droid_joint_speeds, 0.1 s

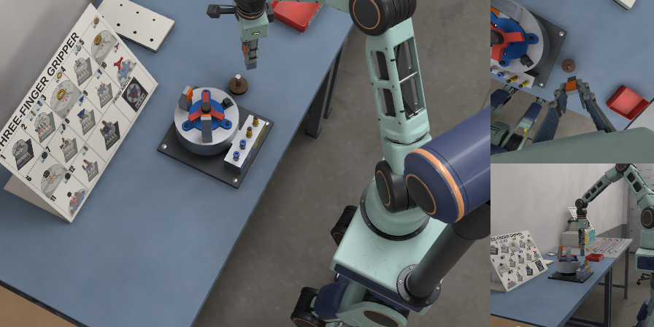R joints 47 38 29 97 -22 51 -51, 498 -227 160, 1 0 -100, 67 -74 1, 23. Torso joints 411. Base. Camera 49 682 1849, 17 -35 -92, -89 -47 1

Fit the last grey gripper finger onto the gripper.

[-0.10, -0.29, 0.23, 0.21, 0.09, 0.11, -0.16, 1.00, 0.000, 0.000, 0.000, 0.00]
